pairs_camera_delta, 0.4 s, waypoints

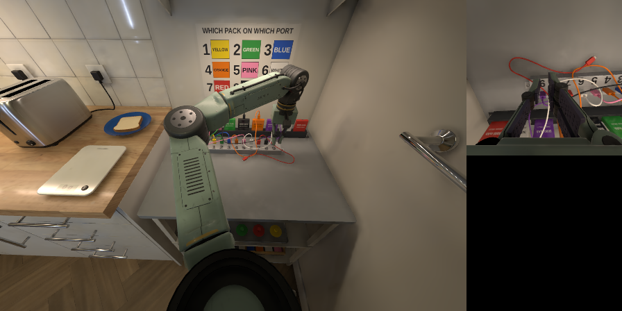R 187 -69 664, 0 70 72, -100 -7 6, 14. Base. Head 1 45. Camera 528, 0 -71 -70

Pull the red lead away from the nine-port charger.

position x=-7 y=+22 z=+18 rotation rx=-1.1 ry=-33.0 rz=-33.0 grip=+1 | head pan=-0.1 tilt=+0.0
